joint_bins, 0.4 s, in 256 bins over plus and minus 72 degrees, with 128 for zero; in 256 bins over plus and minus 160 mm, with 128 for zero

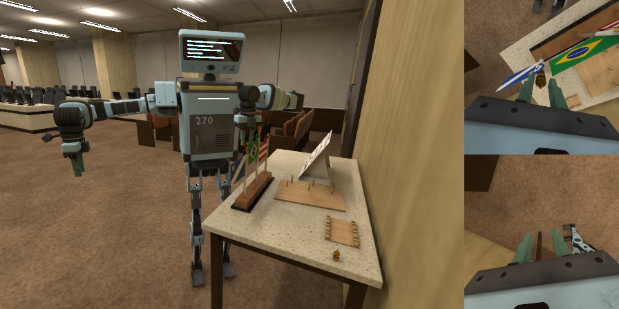R joints 33 83 -23 90 -96 94 90, 356 -599 239, 0 0 -100, -100 -4 0, 38. L joints 100 23 -82 100 -86 98 -99, 416 67 322, 1 0 -100, -7 100 0, 29. Torso joints 521. Base. Camera 1283 -308 568, -90 32 -31, 33 94 2

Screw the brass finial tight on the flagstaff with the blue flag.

128 128 128 128 128 128 128 88 130 128 125 128 130 126 217 66 128 128 128 128
